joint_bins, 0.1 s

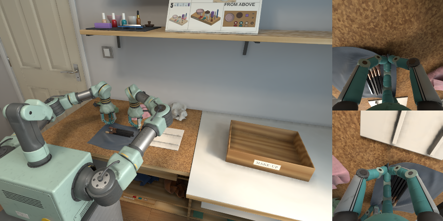R joints 107 20 -97 77 -113 110 36, 577 -98 33, 7 0 -100, -96 26 -7, 0, tips 0 -8 144, 5 5 143, -4 1 141. L joints 97 19 -80 75 -135 127 36, 579 93 30, 5 0 -100, 91 41 5, 0, tips 0 10 145, 6 -4 144, -6 -4 143. Torso joints 129. Base. Camera -306 -514 666, 85 22 -47, 26 -97 1

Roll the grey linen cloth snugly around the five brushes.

129 129 129 132 127 127 131 31 128 128 128 128 128 128 128 128 128 128 130 129 134 126 127 130 0 128 128 128 128 128 128 128 128 128 128 128 128 128
